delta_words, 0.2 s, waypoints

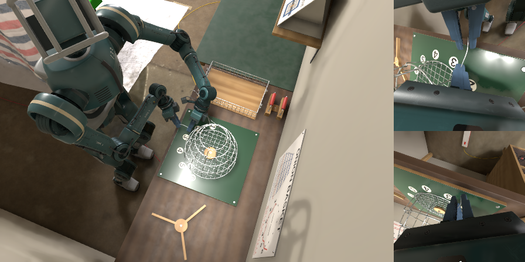R -54 1252 614, 41 85 -34, -3 38 92, 12. L 1 1261 592, -38 80 -46, 26 57 78, 0. Base. Camera 1297, 3 91 42, 100 -3 0

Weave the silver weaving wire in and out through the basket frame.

R left 2 up 2 away 1 open 4 L right 0 open 1 B500500500
